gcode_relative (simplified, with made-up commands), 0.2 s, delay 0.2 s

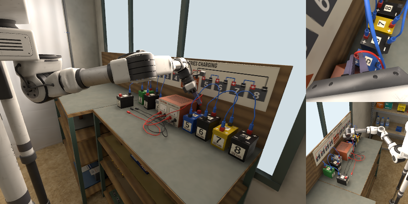R 903 -210 160, 32 -45 -84, -82 -57 0, 13. Base. Camera 236 -636 410, 59 74 -33, 79 -61 4

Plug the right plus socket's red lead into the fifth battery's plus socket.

G91 G1 X0.1 Y0.1 Z-7.8 A0.0 B0.0 C0.0 S0.4
